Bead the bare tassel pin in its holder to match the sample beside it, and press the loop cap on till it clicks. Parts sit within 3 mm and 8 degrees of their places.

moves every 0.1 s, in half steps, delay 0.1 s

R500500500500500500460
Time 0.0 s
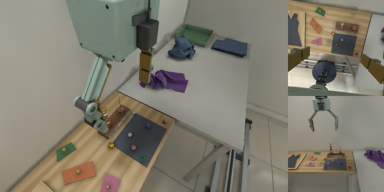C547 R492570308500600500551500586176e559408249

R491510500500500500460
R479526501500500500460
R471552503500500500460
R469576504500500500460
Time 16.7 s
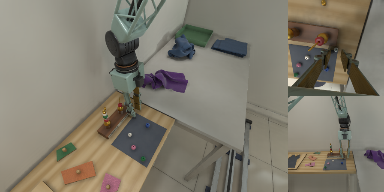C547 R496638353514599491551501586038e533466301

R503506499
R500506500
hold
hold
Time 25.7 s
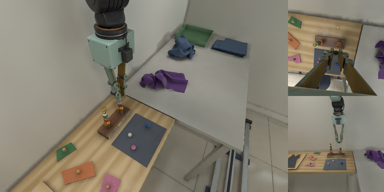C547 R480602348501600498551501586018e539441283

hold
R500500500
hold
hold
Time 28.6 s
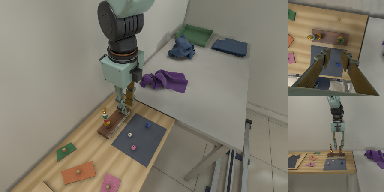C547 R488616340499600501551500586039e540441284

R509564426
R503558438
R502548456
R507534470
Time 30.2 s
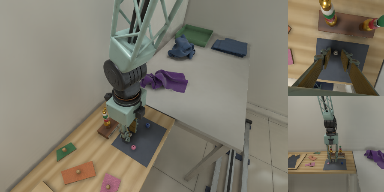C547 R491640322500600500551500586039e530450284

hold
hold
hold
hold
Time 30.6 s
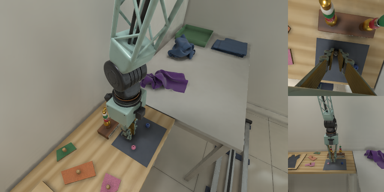C547 R491640322500600500551500586016e530451284

R499482502
R498464504
R497442510
R493432519
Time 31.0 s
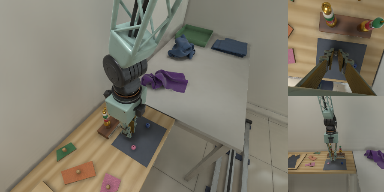C547 R491635323500600500551500586016e531448283

R487420529
R482420538
R478424547
R475428552
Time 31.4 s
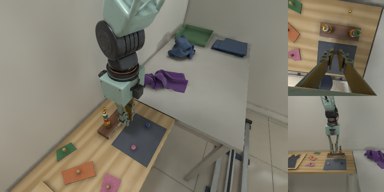C547 R488619329500600500551500586016e537440279

R473434560
R473442565
R471458564
R475474557
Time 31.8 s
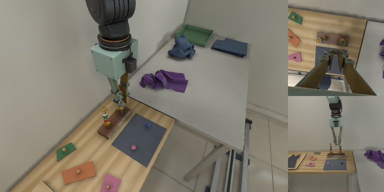C547 R482605342500600499551501586016e540438280

R479490545
R486498531
hold
hold
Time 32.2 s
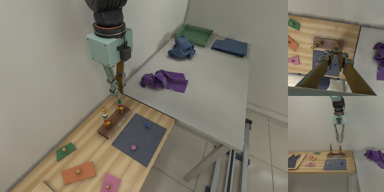C547 R479603350501600499551501586016e539442284

R500500500
hold
hold
R500506500
R499510502
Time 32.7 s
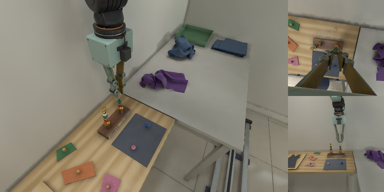C547 R478603350500600500551500586016e539442284

R499514502
R502516501
R500520500
R500524500
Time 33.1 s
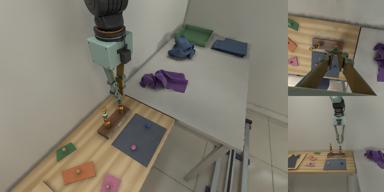C547 R479605350500600500551500586016e538443285

R500522500
R500518500
R500512500
R500508500500500500519
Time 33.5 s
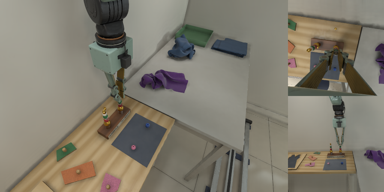C547 R478610350500600500551500586016e537446286

hold
hold
hold
hold
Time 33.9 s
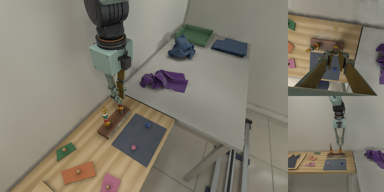C547 R478611350500600500551500586027e537446286

hold
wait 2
R487502507503500506500
R469506516506500510500
R452514522508500511500
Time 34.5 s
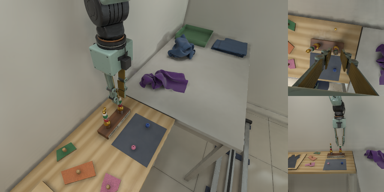C547 R477611351499600501551500586035e537446286

R441528528507500513500
R436544528507500513500
R436558523506500510500
R446566517
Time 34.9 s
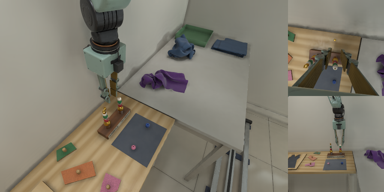C547 R466616356491600505551500586035e533452289

R461564509
R479552505
R490538502
R497520501
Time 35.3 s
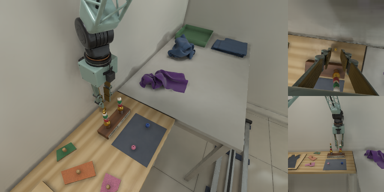C547 R457630359490599506551500586035e525464292

hold
hold
hold
R500516500
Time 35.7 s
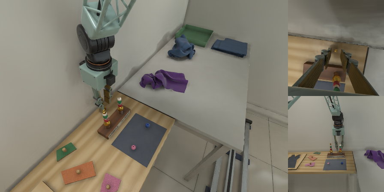C547 R457632359489599506551500586035e525465293

R500530500
R500538500
R500532500
R500520500
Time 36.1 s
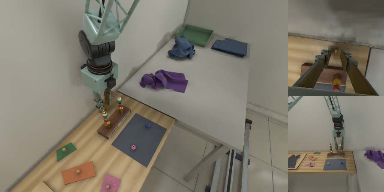C547 R457637359489599506551500586035e524468294

R500512500502500501465
R500506500
R500506500500500500500
hold
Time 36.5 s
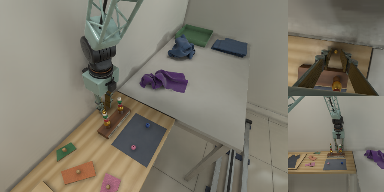C547 R457640359489599507551500586030e523470295

hold
hold
R503482499500496500500
R508464497500488500500
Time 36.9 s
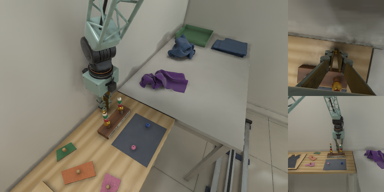C547 R457641359489599507551500586012e523471295

R513442496500478500500
R516434495500468500500
R520428492498464499500
R519424494496462498500
